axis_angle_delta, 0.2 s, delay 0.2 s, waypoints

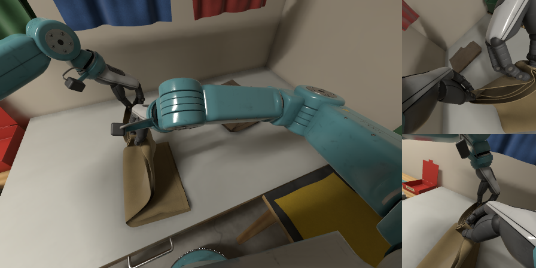R 423 92 1042, -6 43 -90, 98 21 4, 6, tips 15 43 124, 22 64 125, 4 65 125. L 553 116 1042, -2 14 -99, -42 90 13, 0, tips 17 -49 123, 22 -63 125, 5 -53 125. Base. Head -12 50. Camera 140 -16 1370, 63 -13 -77, -21 -98 0

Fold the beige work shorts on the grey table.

right position: 0.0 -0.2 -0.1; gripper: 0.0; thumb: 0.5 3.2 -1.8; index: -0.2 -2.2 -0.8; middle: 0.1 -1.1 -0.4
left position: 0.0 -0.2 -0.1; gripper: 0.0; thumb: 0.3 -3.0 -1.7; index: -0.2 2.0 -0.8; middle: 0.0 1.2 -0.7
base: 0.0 0.0 0.0
head: 0.0 -0.1
